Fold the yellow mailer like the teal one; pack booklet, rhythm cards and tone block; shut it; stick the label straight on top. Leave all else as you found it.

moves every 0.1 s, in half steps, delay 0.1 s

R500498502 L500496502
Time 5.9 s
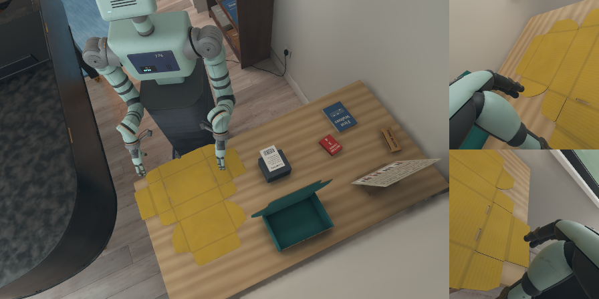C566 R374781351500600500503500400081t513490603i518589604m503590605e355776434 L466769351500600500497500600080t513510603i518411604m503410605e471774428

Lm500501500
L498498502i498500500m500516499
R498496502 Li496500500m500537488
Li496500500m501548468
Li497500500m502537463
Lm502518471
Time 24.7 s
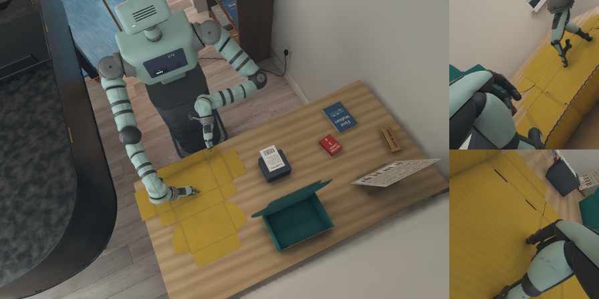C566 R422810321499600499597501525057t513492604i513588604m505537562e366753376 L449789375506594466484534593029t513490591i513432591m505463562e509762447

L498574502e495520516
Ri502504498 L519560475500502500500e504496502
Ri502504498 L536526450e511476488
Ri502504498 L539506436e507470478
Rt505508502i502504498 L531498427e497472470
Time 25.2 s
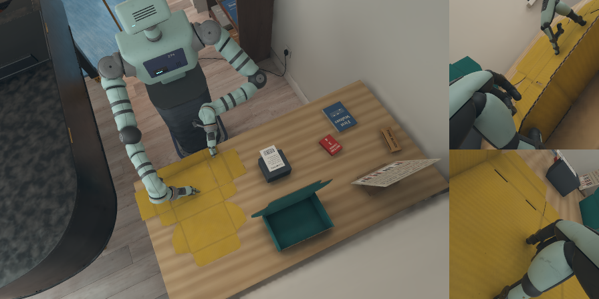C566 R422810322499600499597501525057t513493604i513588604m505537562e366753376 L453801369506594466485534593029t513490591i513432591m505463562e509763448

Ri502504498 L514498425e482478459
Ri502504498 L493498428e468486452
Ri502504498 L473496435e456494450
Ri502504498 L455496444t499499499e446500451
Ri502504498 L438498461e442506457
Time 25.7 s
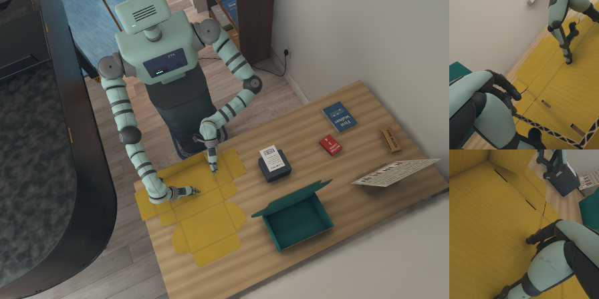C566 R422810322499600499597501525057t513492604i513588604m505537562e366753376 L452801349505594466485534593029t513490591i513432591m505463562e503758437

Ri502504498 L429498481e442512465
Ri502504498 L430498501e449516478
Rt505507501i502505497 L437496515e461518488
Ri502505498 L451498524t501501500e472518497
Rt505506501 L471498523e486512501
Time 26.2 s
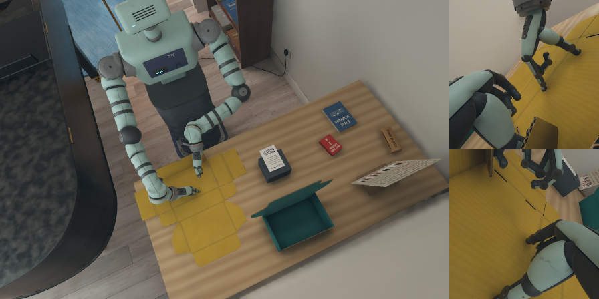C566 R422810322499600499597501525058t513492604i513588604m505537562e366753376 L435801348505594466485534593028t512488590i513432591m505463562e489762429

L508498498t502501500e504496500
Rt504504501 L543500476t502501500e520484499
Rt504504500 L565498477e536480506
L570498491e545482514
Ri501504498 L562498507t499500500e543486520
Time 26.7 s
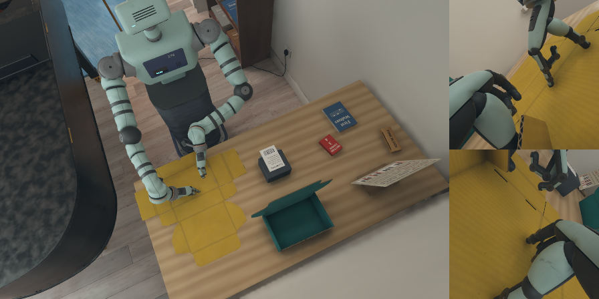C566 R422810321499600499597501525058t513492603i513588604m505537562e366753376 L443801346505594466485534593029t514489591i513432591m505463562e492760430

Ri501504498 L547498516t499500500
L533498518
Rt504505501i501503498 L525496513
Ri501503498 L530478497504500500500
L539464478506502500500
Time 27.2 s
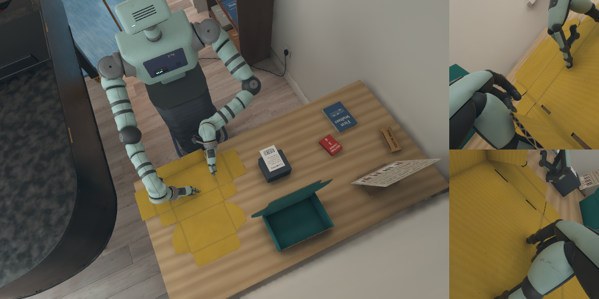C566 R422810322499600499597501525058t513492603i513589604m505537562e366753376 L454801349505594466485534593029t513489591i513432591m505463562e502758436

L550478454512504501500
L559498437516506503500e497452470
Ri502503498 L565518435514508503500e491460470
Ri502503498 L569536441512512501500
Ri502503498 L571548447512516501500
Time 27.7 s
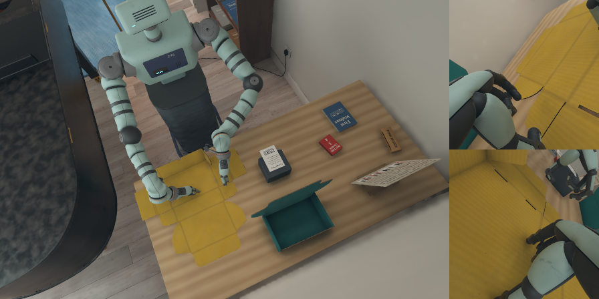C566 R422810322499600499597501525058t513491603i513588604m505537562e366753376 L469800335502597478490523597029t513489591i513432591m505463562e503747431

L566552455510516500500
L543544474504510500500
Ri501503498 L514532491
L496522498
Ri501504498 L488508497
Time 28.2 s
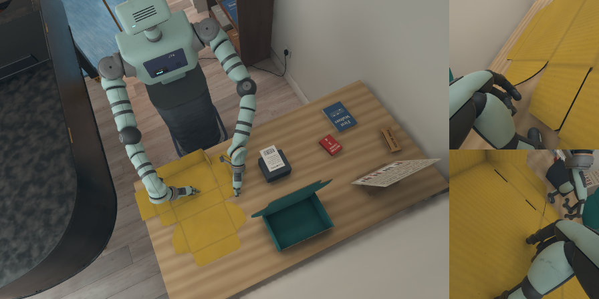C566 R422810322499600499597501525058t513491603i513588604m505537562e366754376 L480812327500599483499517599029t513489590i513432591m505463562e496747425

L486502497
L486502497
L488498497t502501500
Ri502503498 L490496498
Ri502503498 L492490500
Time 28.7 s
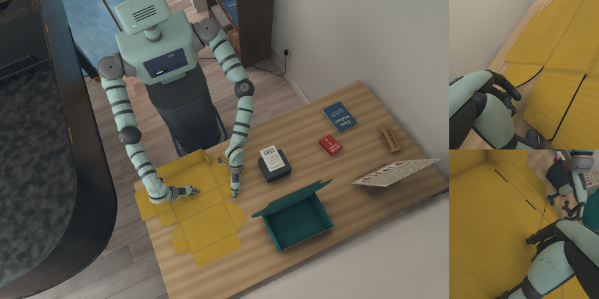C566 R422810322499600499597501525059t513491603i512588604m505537562e366754376 L478812326500599483499517599029t511490591i513432591m505463562e494747424

Ri502503498 L490484500t504500500
Ri502504498 L490482500
Ri502504498 L488478499t505499500
Ri502504498 L482466495t506499500
Ri502504498 L472452491t507499500
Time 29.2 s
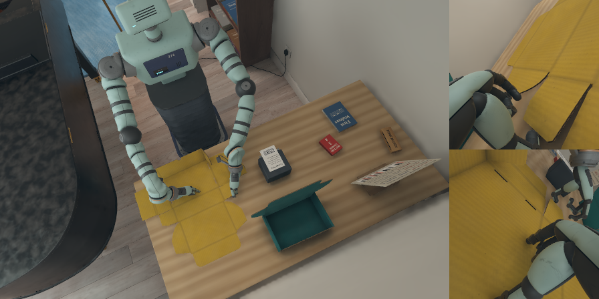C566 R422810322499600499597501525059t513491603i513588604m505537562e366754376 L477807325500599483500517599030t509490591i513432591m505463562e495746424

Ri502504498 L453444486e485470481
Ri502504498 L433448481e469472475
Ri502504498 L419472476t510499499e449490472
Ri502504498 L413504476e431508471
Ri502504498 L415532476t510503500
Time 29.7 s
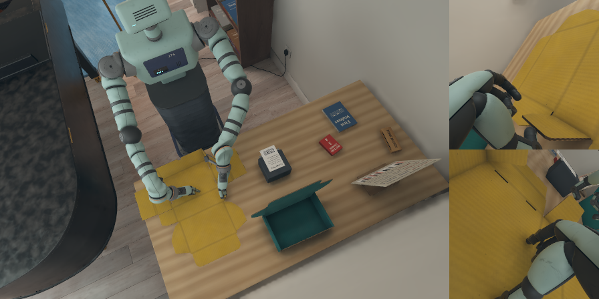C566 R422810322500600499597501525059t512491603i513588604m505537562e366753376 L463794321500599483500517599024t511485589i513432591m505463562e490738419

Ri502504498 L423550478t507507501
L441540483t503504500
Ri501503498 L456542492t500503500
Ri501503498 L472538497t498503500
Rt503506501i501503498 L488526497t497502500
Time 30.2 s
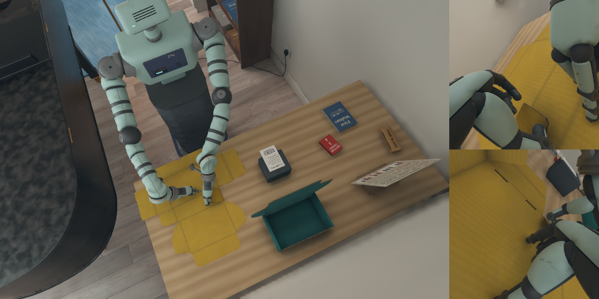C566 R422810322499600499597501525059t513492603i514589604m505537562e366753376 L447806316500599483499517599030t519490591i513432591m505463562e469744414

Ri501502498 L508490502t497501500
Ri500502498 L528456507
Rt502505501i500502498 L549446514t497500499
L559454519t497499499
L559472519t497499500e565482515
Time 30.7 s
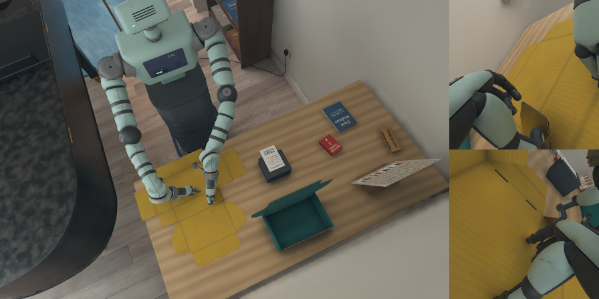C566 R422810322499600499597501525059t513492603i513589604m505537562e366753376 L453800317500598483499517598030t515491591i513432591m505463562e475743415

Ri500502498 L551488516e547488512
L539496512e529496511
Ri500502498 L533500514
L541496530500490500500
L552492549500482500500
